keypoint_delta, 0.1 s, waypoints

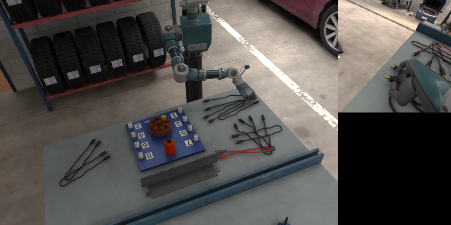R 418 1294 1480, 30 94 18, 50 0 -86, 2, tips 18 36 106, 20 62 107, 6 44 66, -10 40 59, -21 40 53. Base. Camera 1283, -6 68 73, 100 9 0

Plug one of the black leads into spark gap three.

R499448499503501497499501505t501508496i500491496m500500498r500501498l500501499 B500500500
